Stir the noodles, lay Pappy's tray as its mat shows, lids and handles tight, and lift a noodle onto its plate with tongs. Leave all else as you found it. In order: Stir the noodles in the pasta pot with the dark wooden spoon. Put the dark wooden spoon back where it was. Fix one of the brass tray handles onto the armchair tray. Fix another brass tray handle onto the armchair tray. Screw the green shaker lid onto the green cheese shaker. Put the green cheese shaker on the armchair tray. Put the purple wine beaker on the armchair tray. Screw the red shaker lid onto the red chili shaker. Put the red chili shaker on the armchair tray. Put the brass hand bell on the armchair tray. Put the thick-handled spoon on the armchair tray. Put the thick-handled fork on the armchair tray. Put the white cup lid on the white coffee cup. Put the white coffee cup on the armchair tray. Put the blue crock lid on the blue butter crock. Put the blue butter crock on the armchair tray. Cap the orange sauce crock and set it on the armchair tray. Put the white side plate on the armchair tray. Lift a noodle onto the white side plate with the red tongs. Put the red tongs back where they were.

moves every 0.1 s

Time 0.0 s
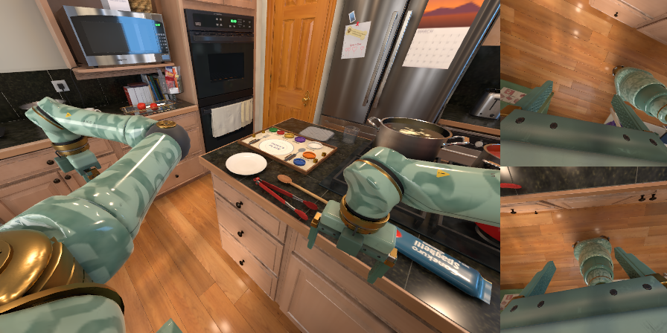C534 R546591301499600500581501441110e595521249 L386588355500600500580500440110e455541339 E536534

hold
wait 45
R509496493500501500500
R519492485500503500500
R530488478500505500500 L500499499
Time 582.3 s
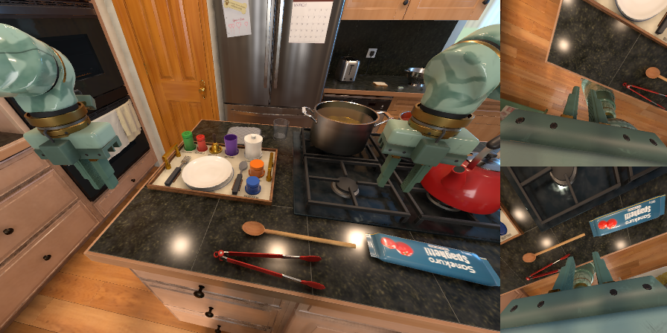C539 R572563315500600500594500465033e624511264 L427563316500600500600500500017e377506262 E500539

B492455519
B492458517
B493464514
B495473511
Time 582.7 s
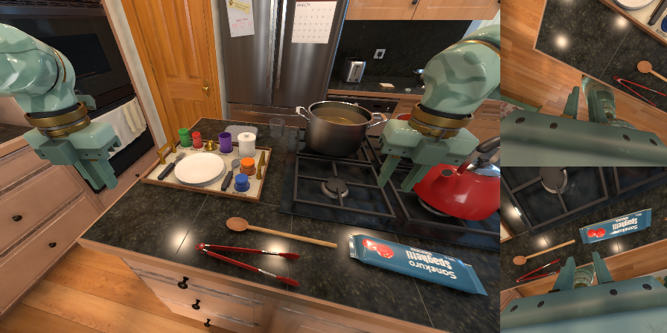C539 R572563315500600500594500465033e625511264 L427562316500600500600500500017e378506261 E500539

B497483507
hold
hold
hold
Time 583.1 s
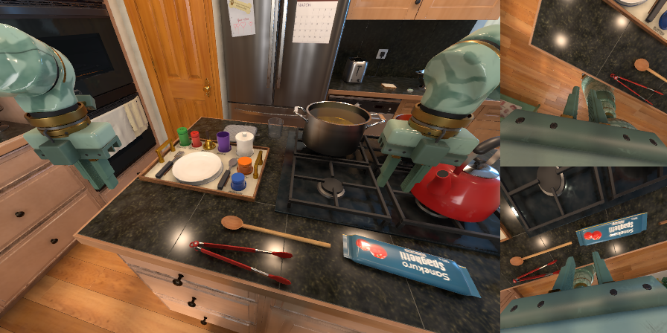C539 R572563315500600500594500465033e623511264 L427563316500600500600500500017e377506262 E500539

L506504498498496498537 B500499500
L515508497496492497500
L522513496494488496500
L525516496492486494500e506509516
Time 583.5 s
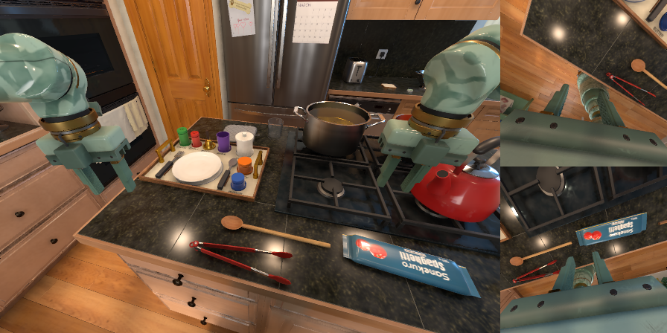C539 R572563315500600500594500465033e623511264 L432566315504600495599497510054e379505265 E500539

L526518495492484493500
L527518495492484493500
L528517495492484493500
L528517495492484492500
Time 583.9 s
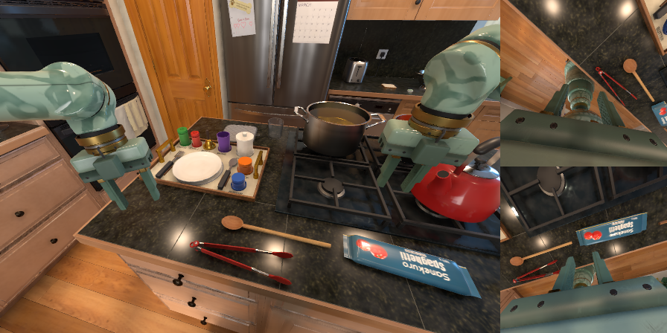C539 R572563315500600500594500465033e623511264 L444574313516598485594490534054e382509272 E500539

L527518495492484492500e502515511
L527518496491484493500e502518512
L528517496491483493500
L528517496492483493500
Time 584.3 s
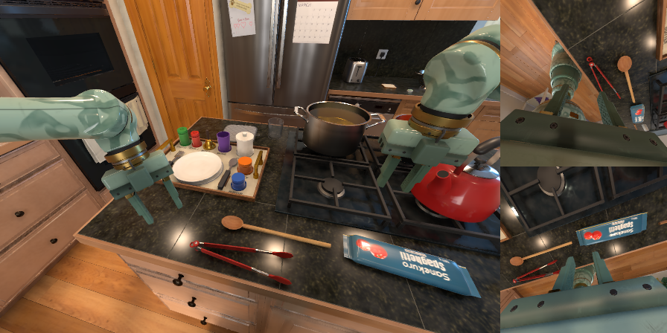C539 R572563315500600500594500465033e624511264 L455581311530593478582487556054e384515277 E500539

L528516496492484493500
L528517496492484493500
L527517497492484493500
L527517498493484493500
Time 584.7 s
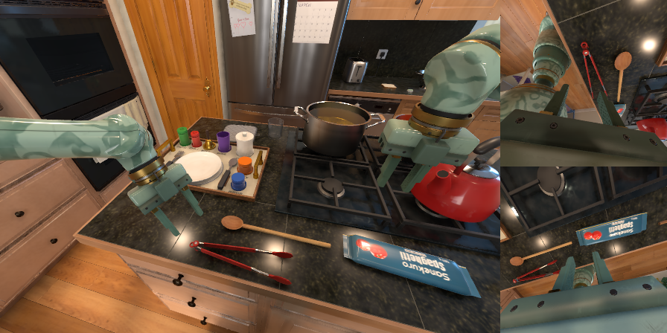C539 R572562315500600500594500465033e623511264 L467589309544586476565488575054e386520281 E500539

L528517498493484492500e502523507
L528517497492484492500e502524507
L527517497492484493500
L526516498492484493500
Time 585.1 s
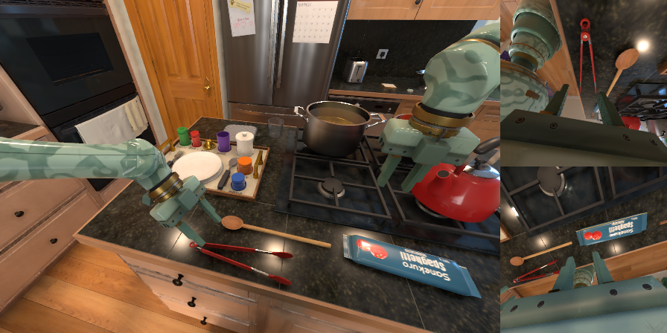C539 R572562315500600500594500465033e624511264 L479596308558578478545492589054e388528285 E500539

L525516497493484493500
L524514498493485494500
L518511498495489495500
L512508499497493497500
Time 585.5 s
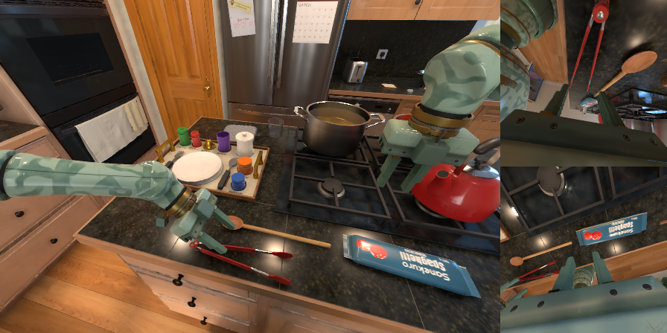C539 R572563315500600500594500465033e624511264 L488601308568571482527499596054e391534287 E500539

hold
L502501500500499499500
hold
hold
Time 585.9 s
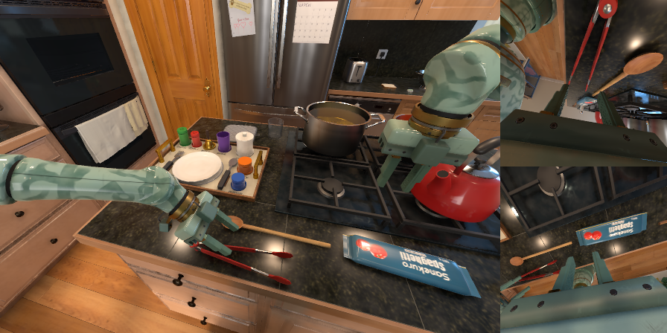C539 R572563315500600500594500465033e623511264 L490603308570569484522500597054e391535288 E500539

hold
hold
L503507496500501500500
L506516493500502500500
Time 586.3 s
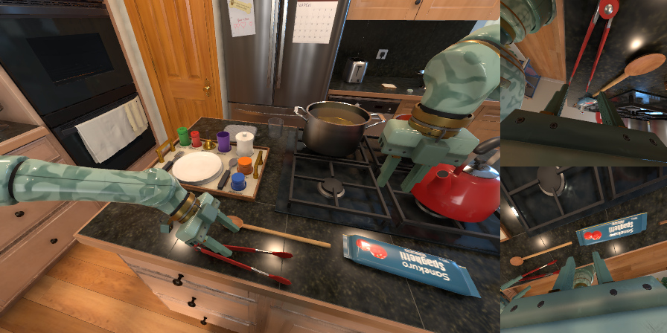C539 R572563315500600500594500465033e624511264 L491605307570569483523500597054e391536288 E500539

L506525493
L503529496500501501500
L501527497
L500521499
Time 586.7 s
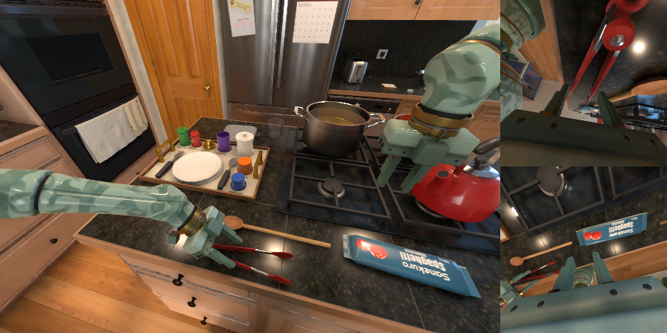C539 R572563315500600500594500465033e623511264 L492615305569570482525500597054e394542290 E500539

L500516499
L500512500
L499507499
L499502500
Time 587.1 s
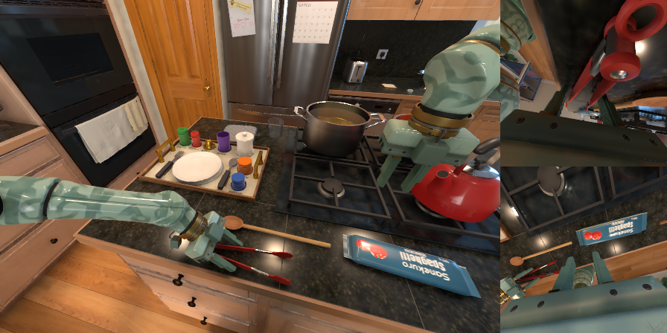C539 R572563315500600500594500465033e623511264 L492620305570570483525500597054e395546290 E500539

L499501500500500500500
L499501500500500500460
L499501500500500500460
L500501499499500501460
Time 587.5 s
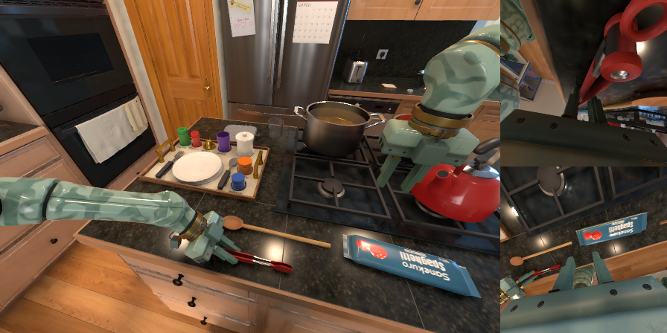C539 R572563315500600500594500465033e624511264 L492620305570569483525499597016e395546290 E500539

hold
hold
L500501499500500500500
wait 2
L499490499500501501500
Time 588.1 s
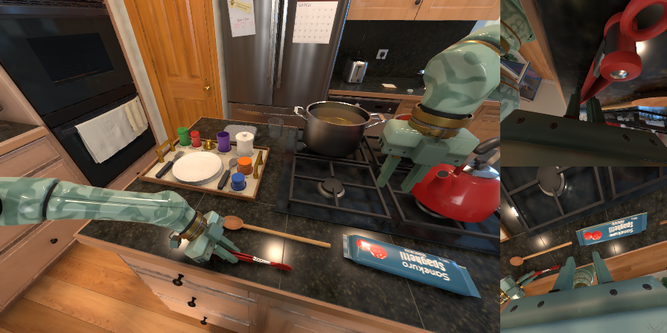C539 R572563315500600500594500465033e623511264 L492620305570570482525500597012e395546290 E500539

L498479500502501502500
L492471504506504505500
L484469506510508508500
L480468508512511509500e497459496
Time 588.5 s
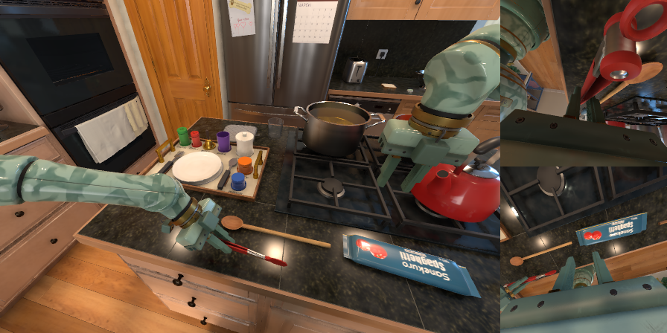C539 R572563315500600500594500465033e623511264 L488608307562577485532492594012e393535290 E500539

L479468508513511510500e498460494
L479467508513511511500e496465492
L479467508514511511500e495468489
L479468509513511510500e496469488
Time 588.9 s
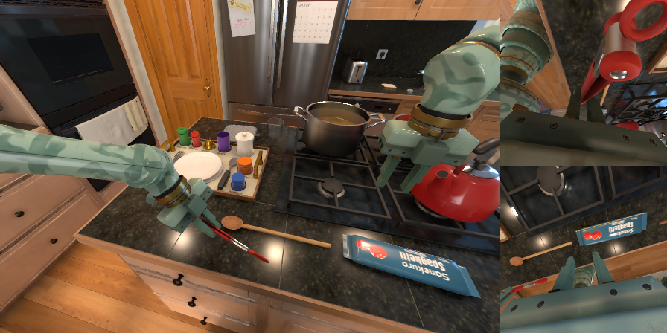C539 R572563315500600500594500465033e623511264 L480597310549587492547482586012e392520286 E500539

L478467509513510510500e496470486
L478467509513511511500e495476486
L479466509514511511500e495477485
L479466509514511511500e496476484
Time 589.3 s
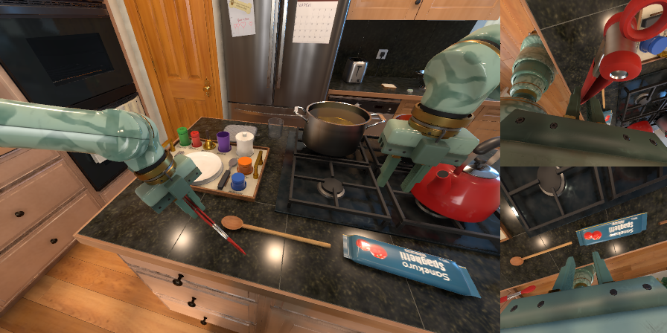C539 R572563315500600500594500465033e624511264 L470582315534594505564474572012e390509280 E500539

L479467509513511511500
L479466510513511511500
L479466510513510510500
L479466510514510510500
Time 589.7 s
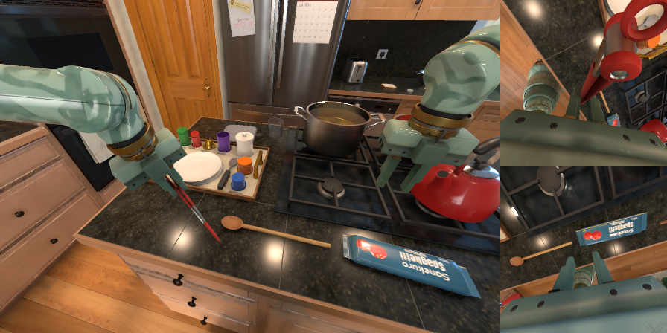C539 R572563315500600500594500465033e623511264 L461568319521596519578472556012e388501273 E500539

L479466509514511511500
L479465510513511511500
L480466510513510511500
L480466510513510511500
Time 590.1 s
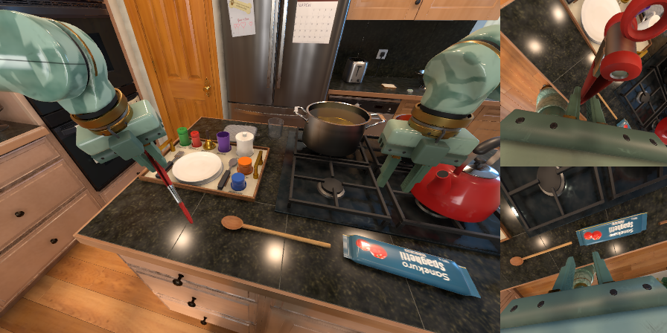C539 R572563315500600500594500465033e623511264 L452554324510593536590476537012e385497266 E500539

L480465510514510511500
L480465510514511510500
L480465510513511510500
L480465510513510510500e489506489
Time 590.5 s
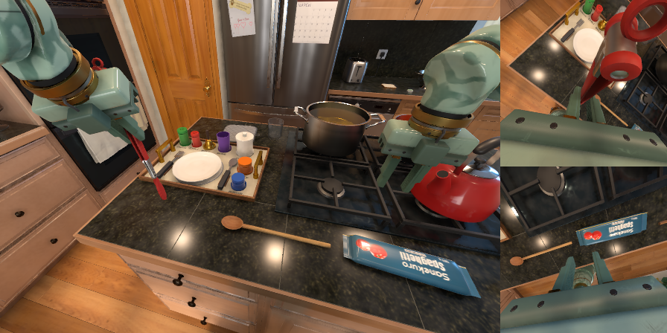C539 R572563315500600500594500465033e624511264 L444539328503585552597485519012e381496260 E500539

L480465510514510511500e489509491
L481467509513510510500
L483469509512509509500
L487476506509507507500
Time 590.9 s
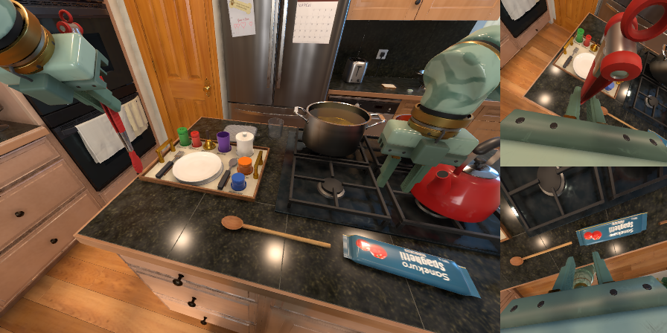C539 R572563315500600500594500465033e624511264 L437527332501576565600495505012e377500256 E500539

L492484504506504505500
L496491502504502503500
hold
hold
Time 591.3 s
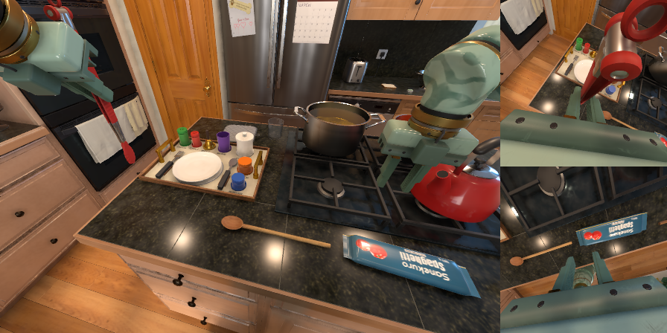C539 R572563315500600500594500465033e624511264 L434523333500571570600500500012e376501254 E500539

hold
R500497499 L500498499
R500492499e501497500 L500492499e499498503
R500484499e501492500 L500483498e499493504
R500477499e500485499 L500476498e500487504
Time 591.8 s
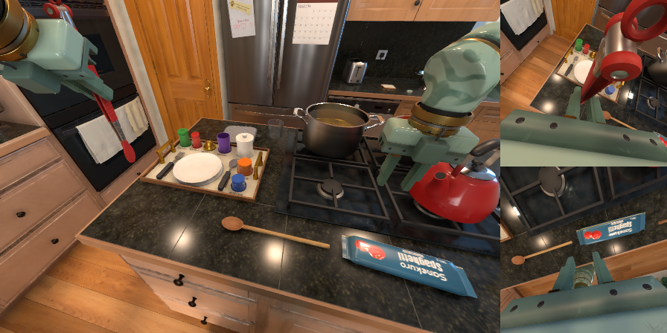C539 R572562315500600500594500465033e624512264 L434523333500571570600500500012e376501256 E500539

R500472499e499482499 L500472498e501484504
R500473499e499480499 L500473499e501482503
R500476499e499480499 L500476500e501481502
R500478500e499480499 L500478500e501482501
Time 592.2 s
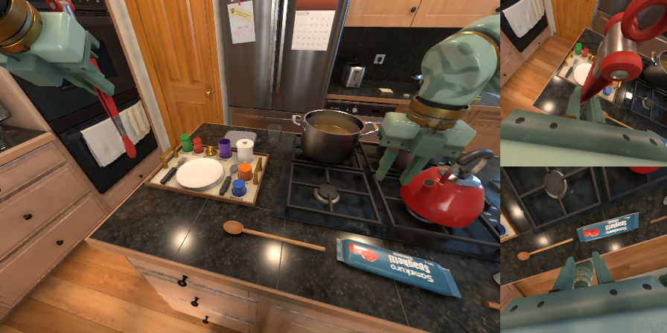C539 R572561318500600500594500465033e623514267 L435521336500572570600500500012e376504260 E500539

R500480500e499481499 L500479500e501483501
R500481500e499482499 L500481500e500484502
R500480500e499481499 L500479500e500484503
R500481500e500481499 L500481500e500484503
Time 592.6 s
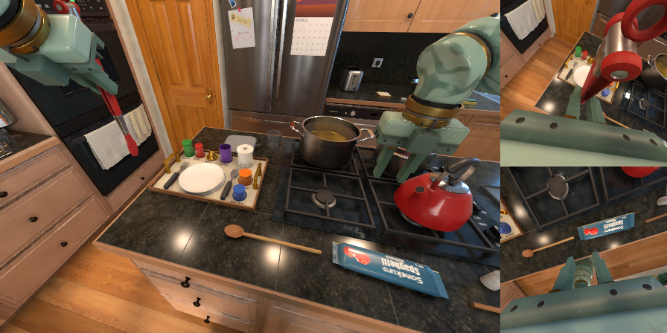C539 R572561320500600500594500465033e622514269 L435521338500572570600500500012e376505263 E500539

R500487500e500486500 L500487500e500489503
Re500495500 Le500496503
hold
hold
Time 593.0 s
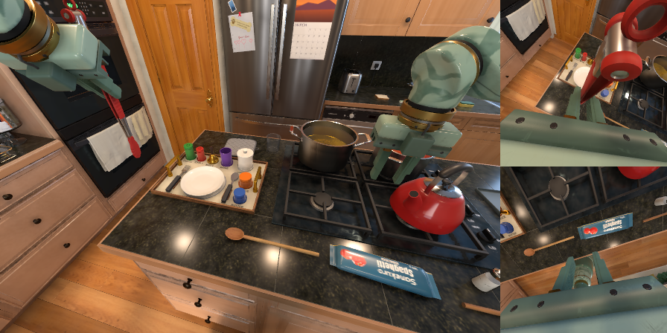C539 R572563322500600500594500465033e622517270 L435524339500572570600500500012e376509265 E500539

hold
hold
hold
B500500493
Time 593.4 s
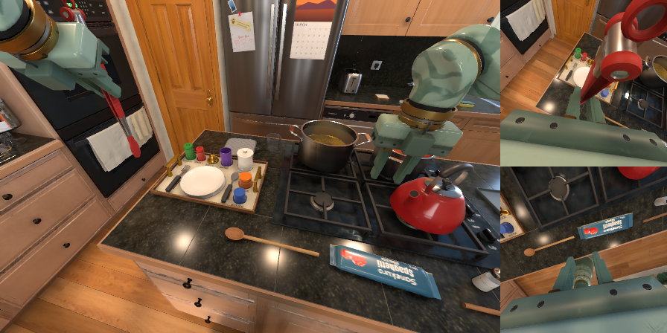C539 R572563322500600500594500465033e622516270 L435523339500572570600500500012e376509265 E500539

B500498482
B500496469
R502500499 B500495457
B501494447
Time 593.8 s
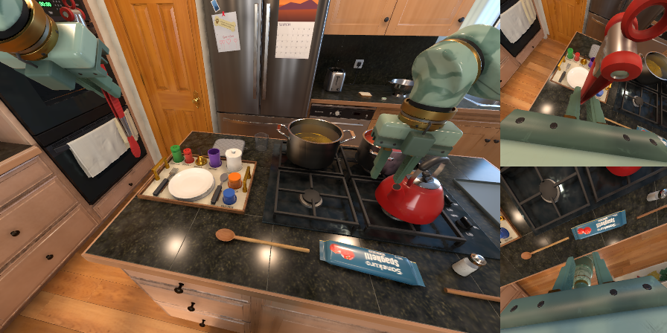C539 R572563321500600500594500465033e624516268 L435523339500572570600500500012e378509267 E500539

B501492438
B501491431
B500491424
B500491421
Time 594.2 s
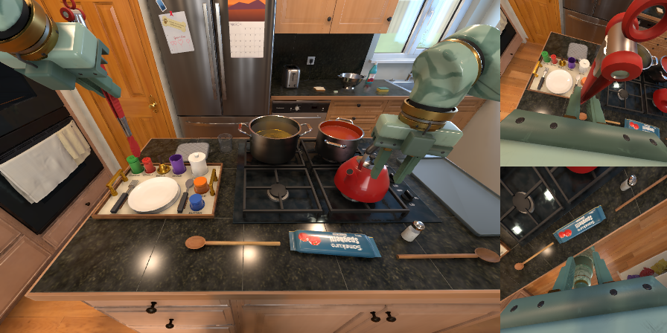C539 R572563321500600500594500465033e623516270 L435523339500572570600500500012e376509264 E500539

B500490420
B501490421
B501491424
B500491427
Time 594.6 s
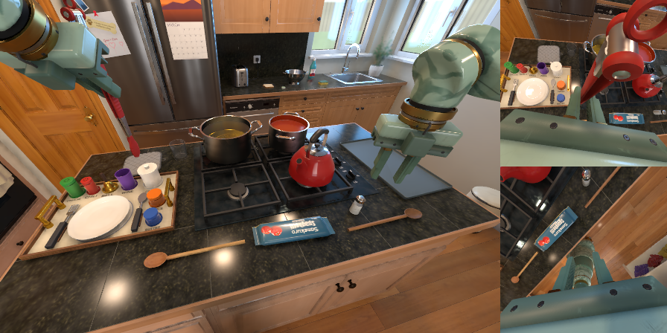C539 R572563321500600500594500465033e622516270 L435523339500572570600500500012e376509264 E500539

B500492434
B500493443
B501494453
B501495464
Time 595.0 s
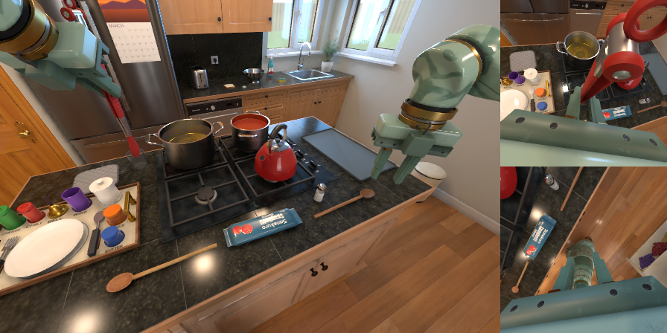C539 R572563321500600500594500465033e622517270 L435523339500572570600500500012e376509265 E500539

B500497476
B500499489
B500500493
B501499486
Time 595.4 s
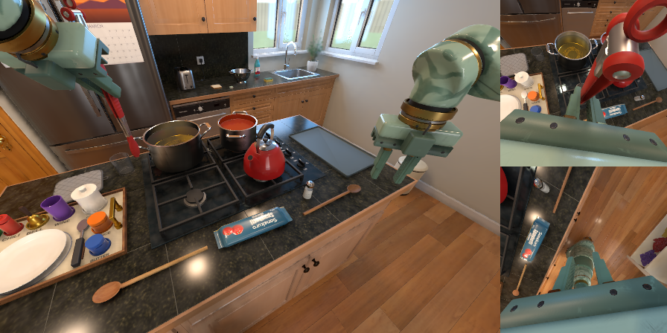C539 R572563321500600500594500465033e622516270 L435523339500572570600500500012e376509265 E500539

B502498474
B504497461
B505496450
B505494441
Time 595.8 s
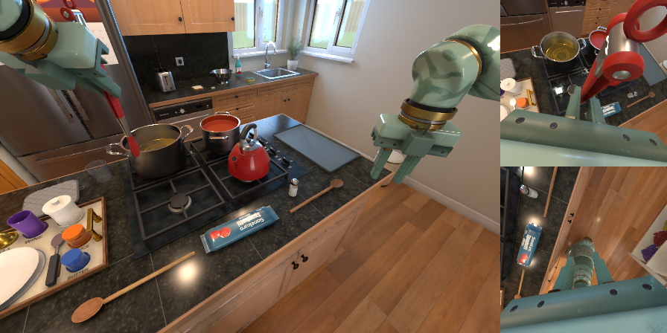C539 R572563321500600500594500465033e622516270 L435523339500572570600500500012e376509264 E500539

B506494433
B506494427
B506494422
B507493419
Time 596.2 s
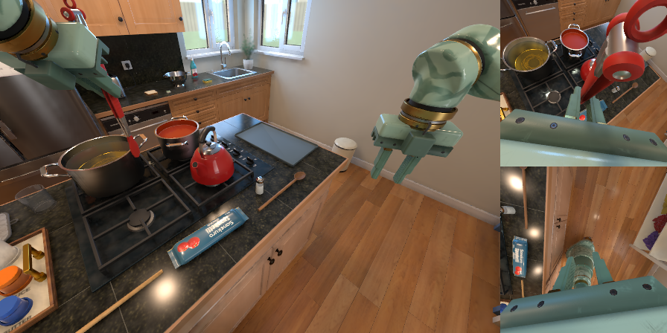C539 R572563321500600500594500465033e623516270 L435523339500572570600500500012e376509264 E500539

B507493419
B507493422
B506493426
B506494432
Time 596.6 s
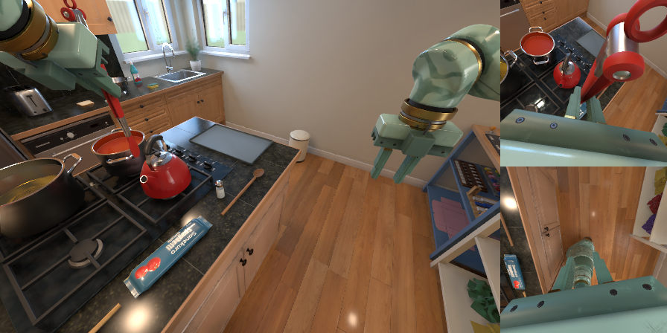C539 R572563321500600500594500465033e622516270 L435523339500572570600500500012e376509264 E500539

B505495439
B505496448
B504496459
B503497470
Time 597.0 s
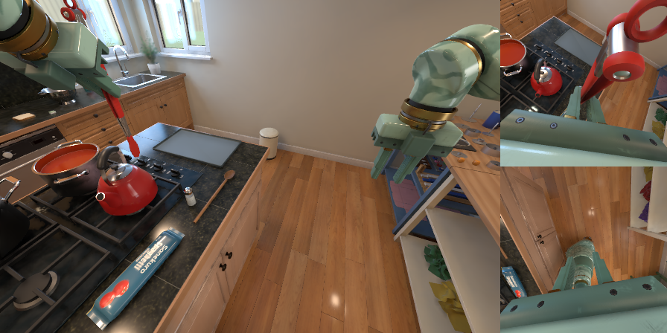C539 R572563321500600500594500465033e622516270 L435523339500572570600500500012e376509264 E500539

B501498482
hold
hold
hold
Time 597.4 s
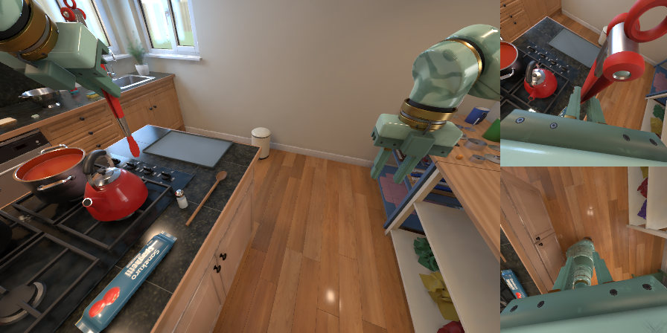C539 R572563321500600500594500465033e622516270 L435523339500571570600500500012e376509265 E500539

hold
hold
hold
hold
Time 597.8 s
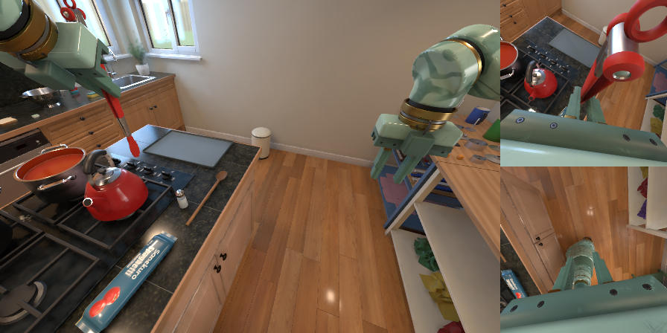C539 R572563321500600500594500465033e622516270 L435523339500572570600500500012e376509265 E500539

hold
E505500
E526500
E558500
E591500
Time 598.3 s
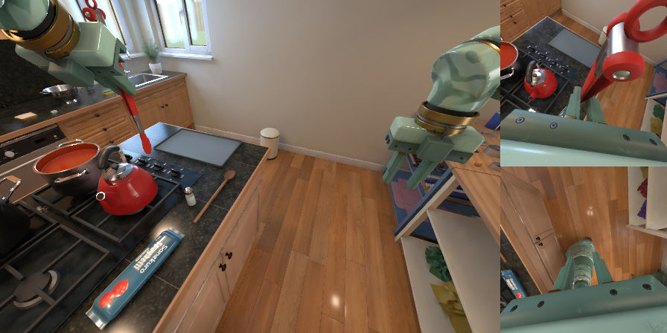C539 R580563315500600500591500457033e626516259 L445523344506572570600500492012e380509275 E505539

E613500
E619500
E605500
E574500
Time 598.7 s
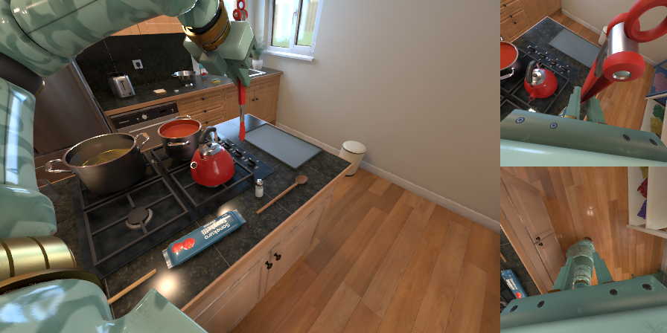C539 R611563269500600500561500421033e627516199 L504523357537572559585500447012e415509324 E532539

hold
hold
hold
hold
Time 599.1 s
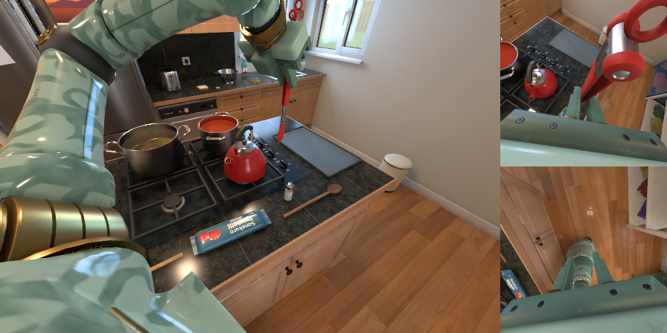C539 R616563253500600500550500413033e622516181 L523523355545572554577500436012e430509335 E540539

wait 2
L498500500
L487503505499497500500
L475506511498493500500
L461509518496490500500
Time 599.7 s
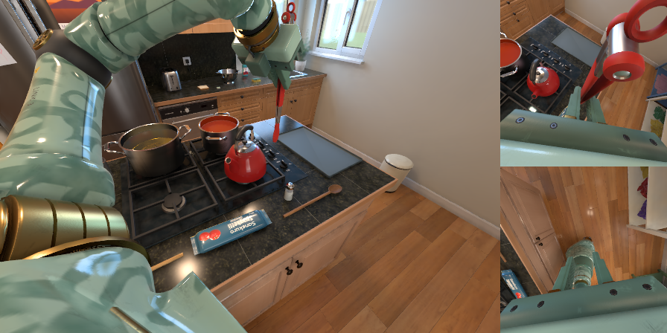C539 R616563252500600500550500413033e622516181 L518525357543572555580499439012e426511334 E540539

L452512523496487501500
L448514524496486501500
L448514524495486501500
L448513524495486501500
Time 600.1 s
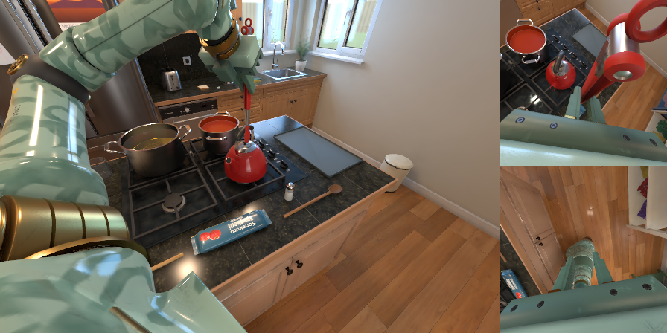C539 R616563252500600500550500413033e622516181 L500529366533575557588496453012e414519331 E540539

L448513524495486501500
L447513524496485501500
L447514523496485501500
L448514523496486501500
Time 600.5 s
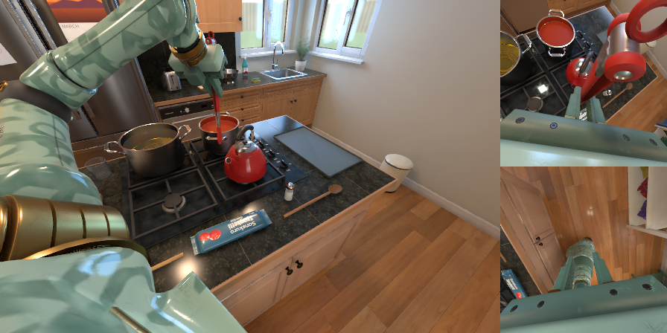C539 R616563252500600500550500413033e622516181 L475536377519580557597494475012e404527326 E540539

L448513524495486501500
L448513524495486501500
L448513524496485500500
L448513523496485501500
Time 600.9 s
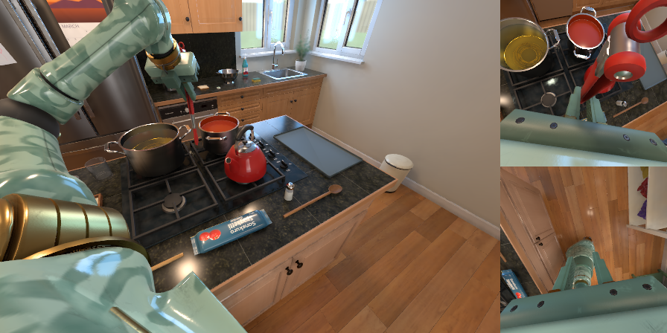C539 R616563252500600500550500413033e622516181 L454542388508584553600494496012e399533321 E540539

L448513523496486501500
L448513523496486501500
L448513523496486501500
L448513523496486501500
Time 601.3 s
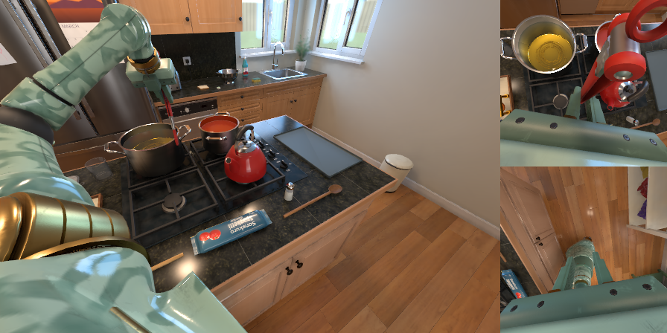C539 R616563252500600500550500413033e622516181 L432548398497588548599495516012e397535319 E540539

L449512523496486501500
L449512523496486501500
L449512522496486501500
L451511521496486501500
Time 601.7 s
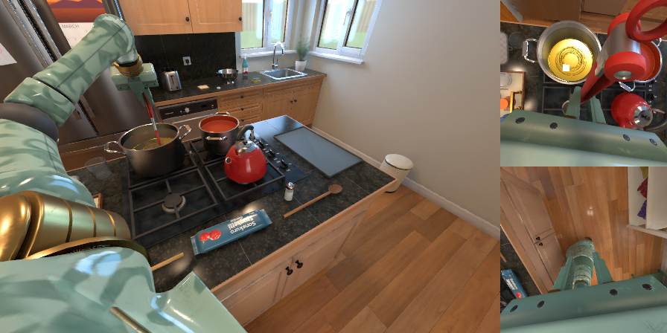C539 R616563252500600500550500413033e622516181 L411554407487591540593497536012e399534321 E540539

L456510520497487501500
L466507515498490501500e515488511
L478504510499494501500e512489509
L489500505500497501500
